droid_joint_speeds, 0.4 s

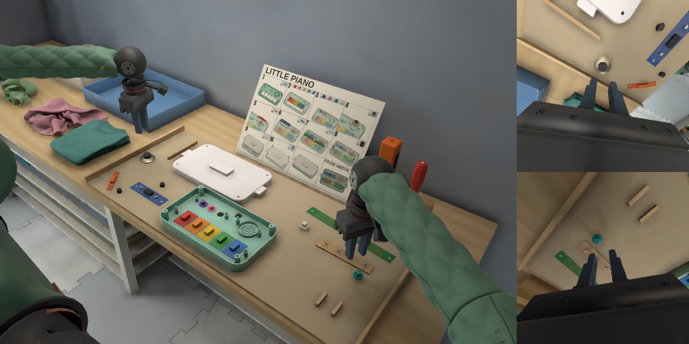R joints 107 61 -105 116 98 -86 -10, 685 -312 88, 0 1 -100, -90 43 1, 23. L joints 124 72 -118 118 -80 89 -25, 644 431 129, 0 0 -100, -93 -38 0, 22. Torso joints 459. Camera 32 -596 802, 60 54 -59, 67 -74 1

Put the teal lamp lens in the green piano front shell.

[-0.05, 0.04, -0.02, -0.01, -0.06, 0.02, -0.02, 0.79, 0.00, 0.00, 0.00, 0.00, 0.00, 0.00, 0.00, 0.80, 0.000]
